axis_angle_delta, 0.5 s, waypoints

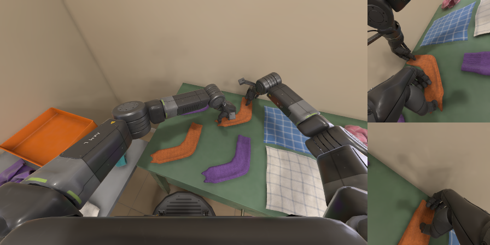R 635 -380 885, 0 0 -100, 94 -34 0, 42, tips 15 18 124, 21 75 125, 4 76 125, -12 76 122, -28 78 109. L 493 -217 885, 0 -1 -100, -47 88 -1, 41, tips 15 -19 124, 21 -75 125, 4 -75 125, -12 -76 122, -27 -78 109. Base. Head 0 52. Camera 77 -3 1413, 60 0 -80, 0 -100 0

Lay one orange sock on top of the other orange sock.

right position: 0.0 0.0 -1.0; gripper: 4.2; thumb: 0.0 0.1 0.0; index: 0.0 0.1 0.0; middle: 0.0 0.0 0.0; ring: 0.0 0.0 0.0; little: 0.0 -0.1 0.0
left position: 0.0 0.0 -1.0; gripper: 4.1; thumb: 0.0 0.1 0.0; index: 0.0 -0.1 0.0; middle: 0.0 0.0 0.0; ring: 0.0 -0.1 0.0; little: 0.0 0.0 0.0
base: 0.0 0.0 0.0
